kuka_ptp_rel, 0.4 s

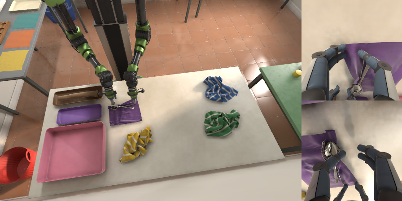R joints -31 -11 94 -25 -50 -139, 412 -64 30, 0 0 -100, -100 0 0, 28, tips 0 -23 146, 12 22 147, -12 22 147. L joints -23 -11 92 -21 -46 -147, 428 104 20, 0 0 -100, 100 1 0, 28, tips 0 23 145, 12 -22 146, -12 -22 146. Torso joints 765. Base. Camera 960 175 1057, -44 5 -90, 14 99 -1

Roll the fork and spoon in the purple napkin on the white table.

R: PTP_REL {A1 0.03, A2 0.07, A3 -0.19, A4 -0.01, A5 0.11, A6 0.02}
R: GRIP(28.5)
L: PTP_REL {A1 0.06, A2 0.08, A3 -0.35, A4 -0.04, A5 0.26, A6 0.06}
L: GRIP(27.7)
